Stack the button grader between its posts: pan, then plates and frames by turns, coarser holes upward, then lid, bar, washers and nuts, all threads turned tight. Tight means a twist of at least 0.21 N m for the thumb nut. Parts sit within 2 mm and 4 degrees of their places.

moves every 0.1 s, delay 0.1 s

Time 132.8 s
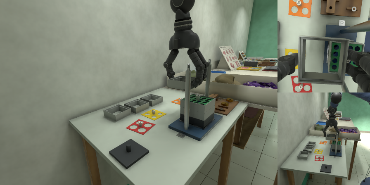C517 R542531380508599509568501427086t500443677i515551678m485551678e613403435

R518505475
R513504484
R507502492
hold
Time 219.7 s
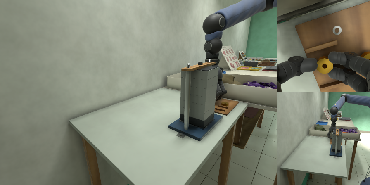C517 R587570422501600500537499407017t500478658i515517659m485519660e677444465

hold
hold
Rt500503499i500497499m500497499
R501497499t500500499i500499500m500499500
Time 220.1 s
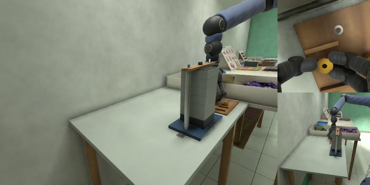C517 R587570421500600500537500407017t500478658i515517659m485519660e677445465

R501491499t500498500i500502500m500501500
R501486498t500498500i500503500m500503500
R500485498t500497500i500504500m500504500
R499487499t500493500i500510500m500508500
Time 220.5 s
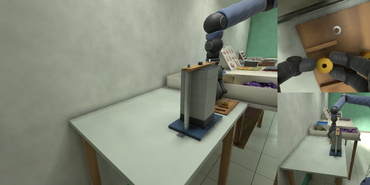C517 R587566421499600500537500407023t500475658i515520660m485522660e679444465

R500493499t500494500
hold
R501499499t500499500
hold
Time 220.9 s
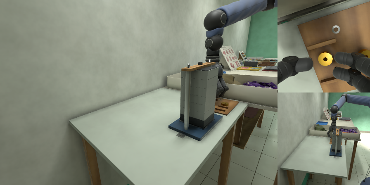C517 R587565422500600500537500407036t500470658i515528660m485528660e679443465

R502498499t500508500i500496500m500496500
R508496499t500507500i500490500m500495500
R516495499500499500500i500494500m500495500
R526493499500497500500t500502500i500495500m500495500
R533492500500495500500i500497500m500495500e537506497
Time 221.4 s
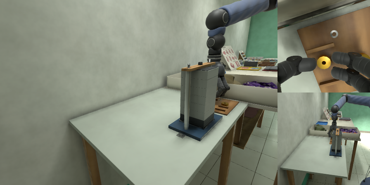C517 R592563422500600500538500408024t500476658i515521660m485523660e687446465

R531495500500495500500t500502500i500497500m500495500e534508496
R525499499501496499500t500503500m500497500
R515505499t500500499
R505508499t500502499i500497499m500497499
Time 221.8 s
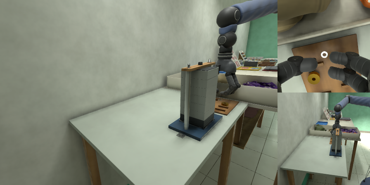C517 R603562422500600500544500410018t500478659i515519660m485519660e698448465

R501506499500500500500t500500499i500499500m500499500
R501501499t500503499i500498499m500497499
Rt500501501i500501500m500501500
Rt500501501
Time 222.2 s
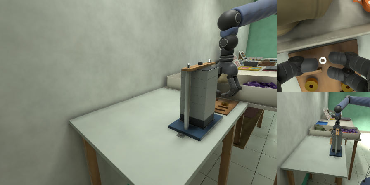C517 R605565423500600500545500410015t500479657i515517659m485517660e698449464

R500500499i500501501
R499507499
R499514500
R500513500
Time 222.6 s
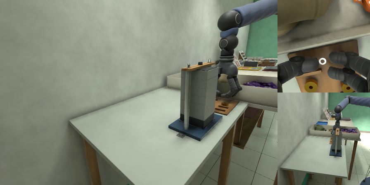C517 R605567423500600500544500410015t500480658i515518660m485518660e698449465

R501508499
R501503498
hold
hold
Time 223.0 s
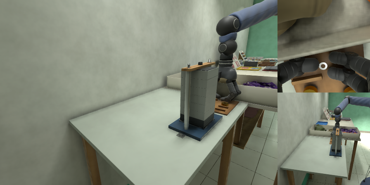C517 R605571423500600500544500410015t500480658i515518659m485518659e697450465

R500501499t500505501i500496501m500496501
R500502499
Ri500496501m500496501
Rt500503500i500496500m500496500
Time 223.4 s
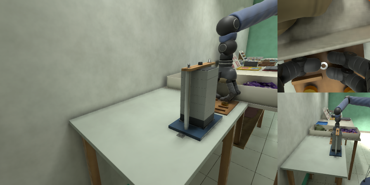C517 R604571423500600500544500410008t500484658i515515660m485515660e697450465

Rt500498500i500495500m500500501
hold
Ri500496500
Rt500501500i500501500m500500501
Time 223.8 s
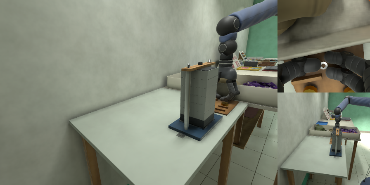C517 R604571423500600500545500410006t500484658i515509659m485514659e697450465

Rt500502500i500501500m500498500
Rt500503500i500500499
R501501499i500499500
R501498499
R501493498t500502499
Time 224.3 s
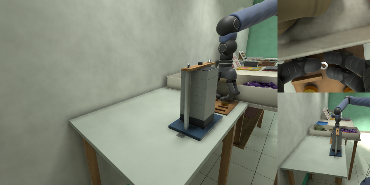C517 R604571423500600500545500410005t500485658i515509659m485515659e697450465

R499485497t500502499m500496499
R497476496t500503499i500499500
R493466491e496489500
R488459486e490484501
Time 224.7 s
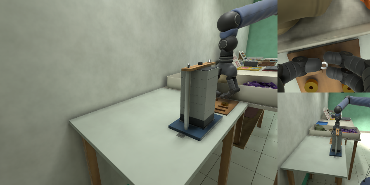C517 R604565422500600500545500410004t500485658i515508659m485515661e698449465

R484456483m500495498e484482501
R483456482e480480500
R482455481
R481455480
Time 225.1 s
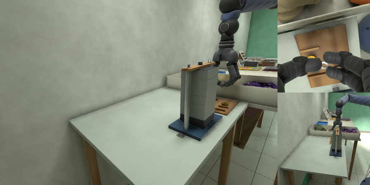C517 R598547416499600501544501410004t500485659i515508659m485515661e691441465

R480458479e474473497
R478460477e472469496
R476462475e470470494
R475464473e469470492
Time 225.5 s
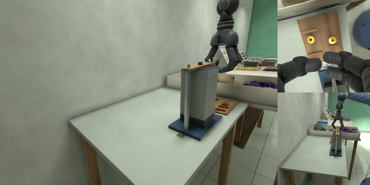C517 R589528407500600501544501410004t500485659i515508659m485515661e678428463

R473467471e467459487
R471470469e467448481
R470473468e466455480
R469476467e463470482
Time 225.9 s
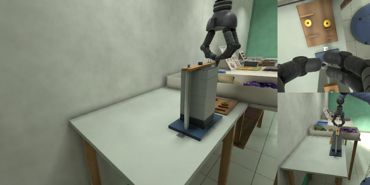C517 R575512392500600501544501410004t500485659i515508659m485515661e658403453

R468481467499499500500e462480484
R466486466e459483482
R465492464e457486481
R465497463e457491481
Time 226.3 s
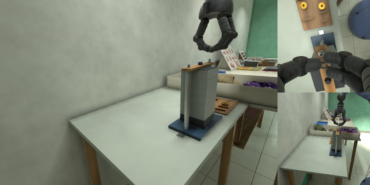C517 R563506379501600501545500411004t500485659i515508659m485515661e644395446

R468501466e459496482
R472505470e464500485
R479506477e473503489
R487505485e484504494
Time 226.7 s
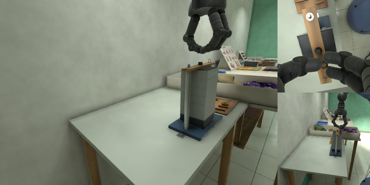C517 R549506364501600501545500411004t500485659i515508659m485515661e624391435

R494502493
hold
hold
R493500496
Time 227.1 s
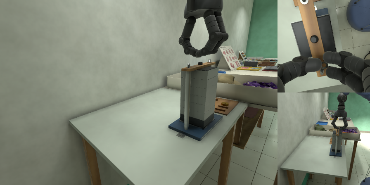C517 R545508360500600500545500411004t500485659i515508659m485515661e619391433

R486502493
R483503492
R484503493
R492502496
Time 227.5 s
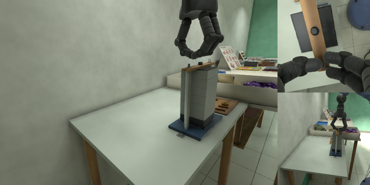C517 R540509358500600500545500411004t500485659i515508659m485515661e614392430

R499502498
R502502499
R501503499
R500503498m500494497
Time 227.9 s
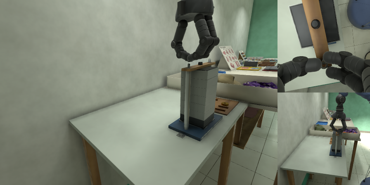C517 R538511357500600500545500411004t500485659i515508659m485515661e612393429

R500502498
R500501499
R501501499
hold
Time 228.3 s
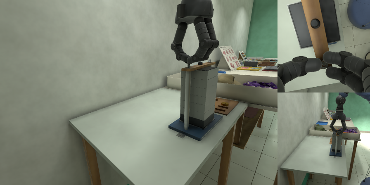C517 R537513357500600500545500411004t500485659i515508659m485515661e612394429

hold
hold
R500499498t500501499m500497498
R500500498t500501500m500499500
R501501499t500498500i500502500m500502500
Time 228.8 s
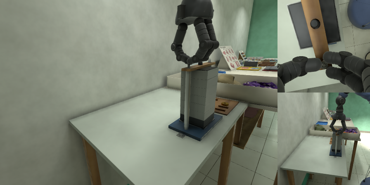C517 R537513357500600500545500411004t500485659i515508659m485515661e612394430

R501502499t500497500i500503500m500503500
R501502499t500495500i500506500m500505500
R500502498t500495500i500510501m500505500
Ri500509501
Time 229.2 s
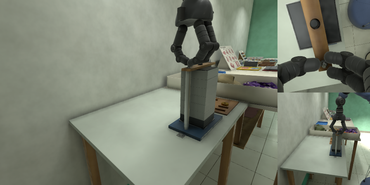C517 R537514357500600500545500411010t500482659i515511659m485517661e611395430

Rm500501499
hold
hold
R501488499t500497500i500504500m500503500e505494500
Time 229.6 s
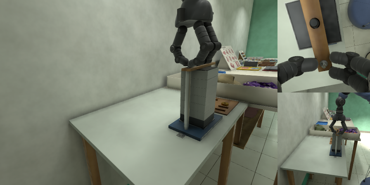C517 R537515357500600500545500411019t500479659i515519660m485520660e611395430

R501479501t500491500i500509500m500509500e509489499
R503478509m500508500
R505485520
R507493535
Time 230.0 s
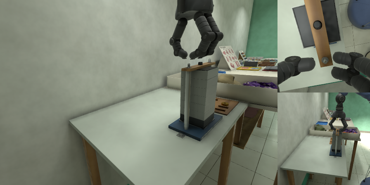C517 R538508359500600500545500411032t500472659i515526660m485526660e615391430

R509500547e531509521
R510505551e532510521
R510507551e529513520
R510509550e528515519
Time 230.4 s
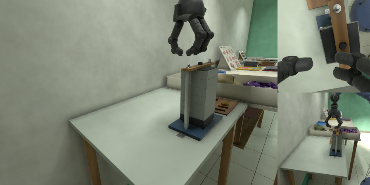C517 R540508379500600499545499411036t500470659i515528660m485528660e627394439

R511513548501499500500e527516518
R514518546e526519517
R519523541e526521517
R526528533e529523518
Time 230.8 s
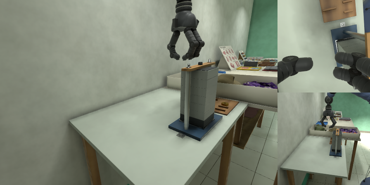C517 R545515401500600499546499411036t500470659i515528660m485528660e640401447

R531532525501499500500e531525518
R534535518e530526516
R536537512e530527515
R537537508e529526513
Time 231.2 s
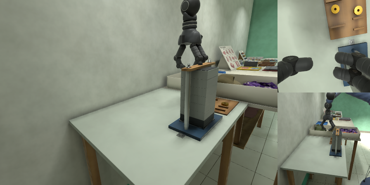C517 R557529414500600499547499412036t500470659i515528660m485528660e653411455

R537537505501499500500e530527512
R538538504e531529511
R537538504e531529510
R534537504500500500500e528527508
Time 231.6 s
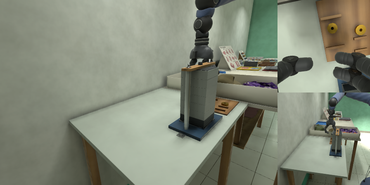C517 R573547418500600500548500412036t500470659i515528660m485528660e665423461

R530534503e524526506
R520527501e518524505
R510519500e511522504
R504509500e505514502
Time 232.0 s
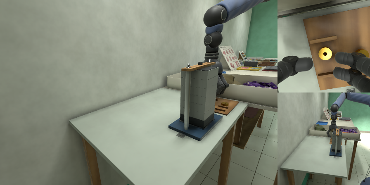C517 R586562421500600500548500412036t500470659i515528660m485528660e675434464

hold
hold
hold
R501503498500499500500t500506500i500496500m500496500
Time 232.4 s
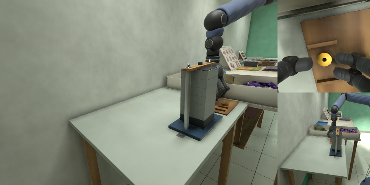C517 R587565421500600500548500412036t500470659i515528660m485528660e676437464

R501508499t500507500i500495500m500495500e503511502
R501508499m500495500e503514502
R501506499i500495500m500495500e504512502
R500505499t500502500i500495500m500495500e502510501
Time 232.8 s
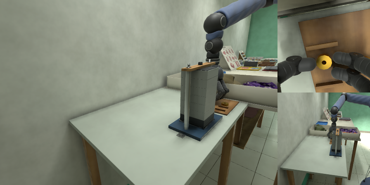C517 R587568421500600500548500413026t500476659i515524660m485524660e676440465

R500505499i500495500m500495500e502510501
R500503498t500497500i500495500m500495500
Ri500495500m500501500
Rt500502498i500499499m500499499
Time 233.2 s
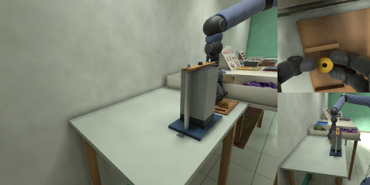C517 R587570421500600500548500412020t500476659i515519660m485519660e676443465

Rt500507497i500499499m500498498
Rm500496498
Rt500504499i500499499m500497499
R501497499i500498499
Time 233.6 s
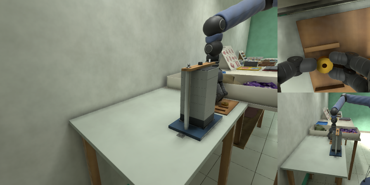C517 R587571421500600500548500413019t500478658i515518660m485519659e676443465

R501494499t500503499
R500490499t500505499i500496499m500495499
R500483499
R500476499500498500500
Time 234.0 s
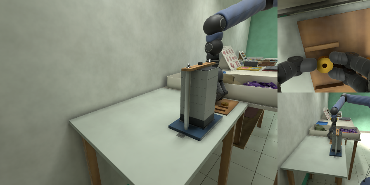C517 R587569421500600500548500413018t500478658i515518660m485519660e677443465

R500471498500488500500
R501470497500476500500t500506497i500495498m500494497
R500470497500466500500t500507497m500493497e504490498
R499471497501459500500i500494498e502488498
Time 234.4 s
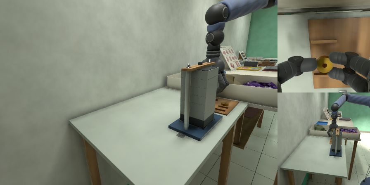C517 R587557421500600500564500423018t500478659i515518660m485518660e680440465

R498471495501457500500e503491499
R499472494500456500500i500494497e502491498
R498472493500455499500
R497472492500456500500
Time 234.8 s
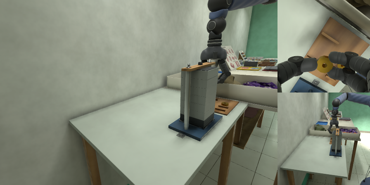C517 R586545419499600500598500478017t500478659i515517660m485518660e681435464

R496473490500456500500
R496474488501456500500e495487498
R495476485501456500500e491485497
R494479482500456499500e490486498
